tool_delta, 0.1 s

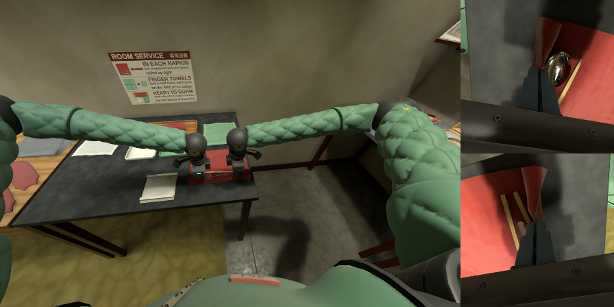R 32 584 434, 0 100 0, 11 0 -99, 2. L -125 588 410, 0 100 0, -12 0 99, 2. Base. Head -7 46. Camera 1435, 1 72 69, 100 -1 0

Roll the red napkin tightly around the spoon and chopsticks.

R500487499500500500498 L501512499500500500503 B500500500 E500500
